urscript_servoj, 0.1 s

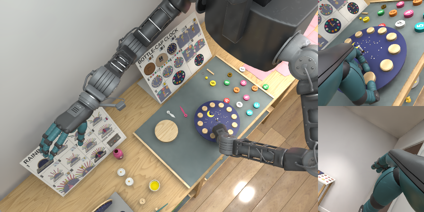R joints 57 12 -30 92 5 -57 32, 747 -83 649, 72 16 -67, 67 6 74, 96, tips 15 -12 123, 21 106 124, 4 106 125, -13 107 122. L joints 37 49 -95 105 78 -47 -69, 214 142 50, -6 12 -99, 48 87 7, 11, tips 18 -31 105, 18 -69 106, 6 -45 63, -10 -38 58. Torso joints 561. Base. Camera 677 313 1439, -24 -34 -91, -71 70 -8
servoj([0.9864, 0.2173, -0.5239, 1.5993, 0.0842, -0.9871, 0.5609]) # right
rq_move(0) # right
set_thumb([0.015, -0.012, 0.123]) # right
set_index([0.021, 0.106, 0.124]) # right
set_middle([0.004, 0.106, 0.125]) # right
set_ring([-0.013, 0.107, 0.122]) # right
servoj([0.6441, 0.8588, -1.6554, 1.8277, 1.3609, -0.8246, -1.1988]) # left
rq_move(227) # left
set_thumb([0.018, -0.031, 0.105]) # left
set_index([0.018, -0.069, 0.106]) # left
set_middle([0.006, -0.045, 0.063]) # left
set_ring([-0.010, -0.038, 0.058]) # left
set_torso([0.561])
set_base([0.000, 0.000, 0.0000])

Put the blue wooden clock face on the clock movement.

servoj([0.6413, 0.8514, -1.6581, 1.8176, 1.3494, -0.8226, -1.1925]) # left
rq_move(255) # left
set_thumb([0.020, -0.045, 0.097]) # left
set_index([0.019, -0.059, 0.102]) # left
